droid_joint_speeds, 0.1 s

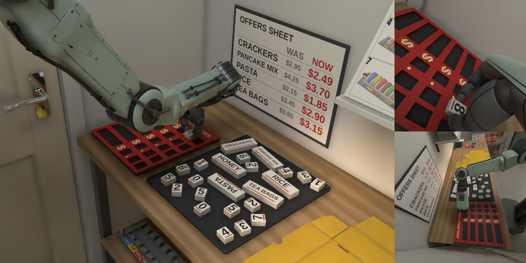R joints -31 30 57 37 -78 -80, 522 412 35, 0 1 -100, -27 96 1, 11, tips 19 34 148, 21 76 150, 8 52 86, -13 49 76. Torso joints 788. Camera 100 -685 775, 32 78 -53, 93 -36 2

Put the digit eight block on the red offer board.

[0.00, 0.00, 0.00, 0.00, 0.00, 0.00, 0.91, -0.007, -0.018, 0.001, 0.001, 0.012, 0.007, 0.000, 0.000, 0.000, 0.000, 0.000, 0.000, 0.000]
